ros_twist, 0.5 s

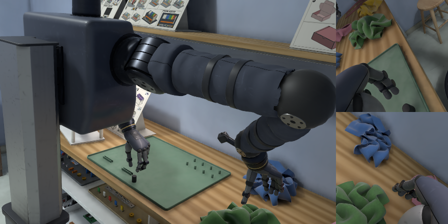R 359 -403 152, 0 0 -100, 98 -19 0, 96, tips 15 -12 123, 21 106 124, 4 106 125, -13 107 122, -28 104 102. L 314 64 73, 0 0 -100, -2 100 0, 30, tips 15 -24 124, 24 -69 125, 7 -70 125, -10 -40 66, -21 -39 60. Base. Camera -450 -694 653, 74 60 -31, 65 -76 8

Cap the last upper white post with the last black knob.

right_twist: {linear: {x: 0.000, y: 0.000, z: 0.000}, angular: {x: 0.00, y: 0.00, z: 0.00}}
right_gripper: {position: 0.096}
right_thumb: {thumb_x: 0.000, thumb_y: 0.000, thumb_z: 0.000}
right_index: {index_x: 0.000, index_y: 0.000, index_z: 0.000}
right_middle: {middle_x: 0.000, middle_y: 0.000, middle_z: 0.000}
right_ring: {ring_x: 0.000, ring_y: 0.000, ring_z: 0.000}
right_little: {little_x: 0.000, little_y: 0.000, little_z: 0.000}
left_twist: {linear: {x: -0.003, y: 0.001, z: -0.090}, angular: {x: 0.00, y: 0.00, z: 0.00}}
left_gripper: {position: 0.030}
left_thumb: {thumb_x: 0.000, thumb_y: 0.000, thumb_z: 0.000}
left_index: {index_x: 0.000, index_y: 0.000, index_z: 0.000}
left_middle: {middle_x: 0.000, middle_y: 0.000, middle_z: 0.000}
left_ring: {ring_x: 0.000, ring_y: 0.000, ring_z: 0.000}
left_little: {little_x: 0.000, little_y: 0.000, little_z: 0.000}
cmd_vel: {linear: {x: 0.000, y: 0.000}, angular: {z: 0.000}}
